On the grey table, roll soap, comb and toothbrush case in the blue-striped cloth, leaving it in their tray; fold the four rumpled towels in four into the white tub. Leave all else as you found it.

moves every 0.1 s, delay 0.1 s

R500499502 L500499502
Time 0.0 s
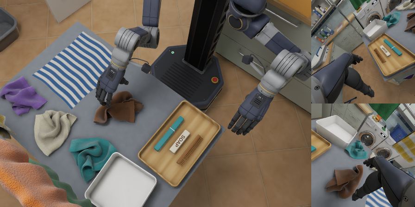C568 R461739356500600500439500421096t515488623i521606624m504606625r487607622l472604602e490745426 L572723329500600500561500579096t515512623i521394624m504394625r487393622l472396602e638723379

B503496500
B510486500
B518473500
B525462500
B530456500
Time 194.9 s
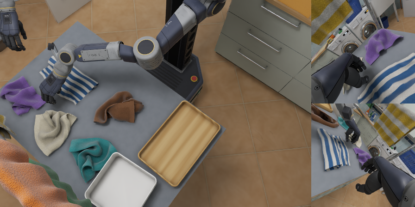C568 R353750421501599486507486401050t515515625i521579625m504579626r488580622l473582609e401734499 L390765366492599493576511564021t515471624i521436625m504436625r487435622l472433609e492704379

L506493511502498499500t500517500i500483500m500483500r500482500l500486500
L507491514501498499500t500524500i500476500m500476500r500476500l499478499
L507491513501497498500m500483500l500483499
L506491513502497498500
L506491514502498498500
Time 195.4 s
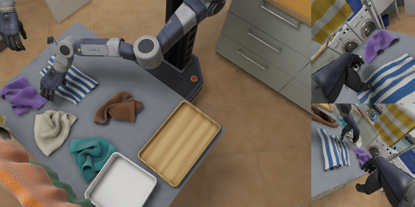C568 R353749421501599486507486401050t515515625i521579625m504579626r488580622l473582609e401734499 L392761372494600495573507568069t515495624i521411625m504411626r487410622l472408608e492702379

L507492514501498499500
L507494515501498499500
L508496515501498499500
L508497515
L508498515500499500500
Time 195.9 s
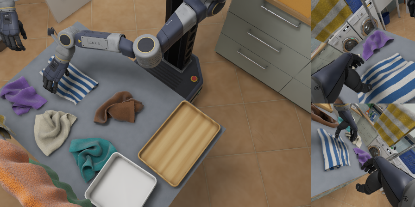C568 R353749421501599486507486401050t515515625i521579625m504579626r488580622l473582609e401734499 L395758380497600497571504570072t515497624i521410625m504410626r487409622l472408608e492700379

L508499515500498500500e497496502
L508500515
L507499515501499499500
L508499515501499499500
L508500515
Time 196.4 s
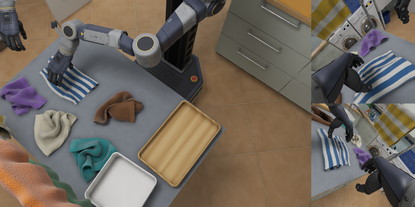C568 R353750421501599486507486401050t515515625i521579625m504579626r488580622l473582609e401734499 L398758388497600498569503572072t515497624i521410625m504410626r487409622l472408608e492699379

L508501515500499500500
L507503514
L506505511500499500500
L505507507
L504509505
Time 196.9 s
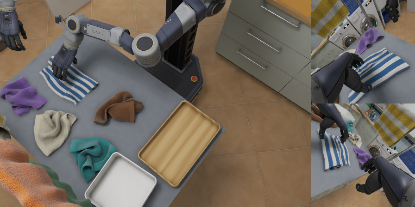C568 R353749421501599486507486401050t515515625i521579625m504579626r488580622l473582609e401734499 L401760395497600498568504573072t515497624i521410625m504410626r487409622l472408608e491700379

L503510504
L503509503e497502503
L502509501
L502508500500500500500
L502508501
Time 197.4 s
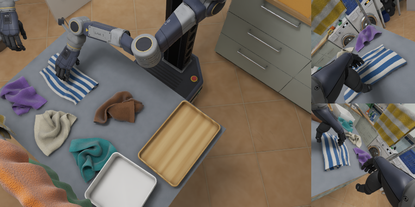C568 R353749421501599486507486401050t515515625i521579625m504579626r488580622l473582609e401734499 L402766397498600498568503573072t515497624i521410625m504410626r487409622l472408608e491702380

L502508501
L502508500
L501508500
L501508500
L501508501
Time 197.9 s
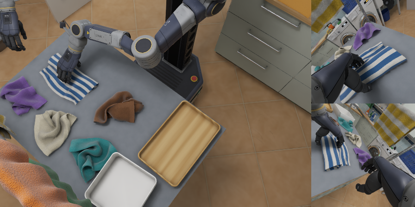C568 R353749421501599486507486401050t515515625i521579625m504579626r488580622l473582609e401734499 L402770397498600498568503573072t515497624i521410625m504410626r487409622l472408608e491705381

L502507500
hold
L501500500
hold
hold
